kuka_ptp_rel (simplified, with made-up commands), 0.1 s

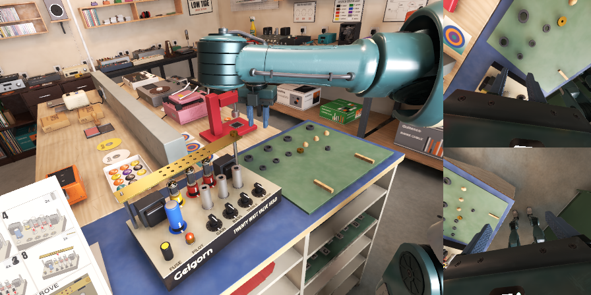R joints 102 12 -85 79 -80 99 -112, 480 -10 324, 0 0 -100, 0 -100 0, 110. L joints 45 100 -55 107 94 -79 -6, 329 512 188, 1 1 -100, -25 -97 -1, 38. Torso joints 502. Base. Camera -387 437 542, 82 24 -52, 21 -97 -12

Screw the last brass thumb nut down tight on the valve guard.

R: PTP_REL {A1 0.01, A2 0.03, A3 0.01, A4 0.07, A5 0.01, A6 0.00, A7 0.04}
L: PTP_REL {A1 -0.23, A2 -3.57, A3 0.62, A4 0.08, A5 -2.48, A6 -1.10, A7 9.93}
